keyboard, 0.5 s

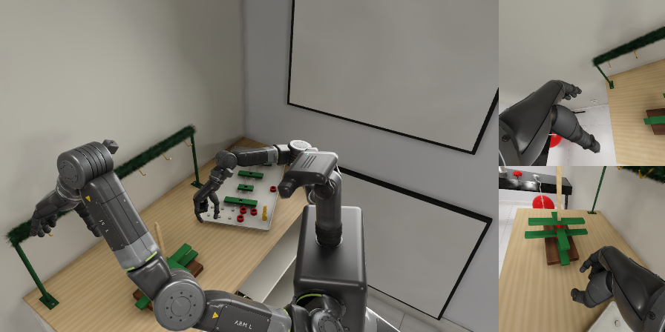R -167 907 949, 13 91 -40, -94 -1 -34, 22, tips 15 21 124, 15 73 126, 6 43 74, -10 41 66, -22 39 59. L -396 552 550, 0 100 0, 98 0 -21, 96, tips 15 12 123, 21 -106 124, 4 -106 125, -13 -107 122, -28 -104 102. Base. Camera 1031, -1 58 82, 100 2 0

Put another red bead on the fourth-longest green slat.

R> d86 f36 w77 e16
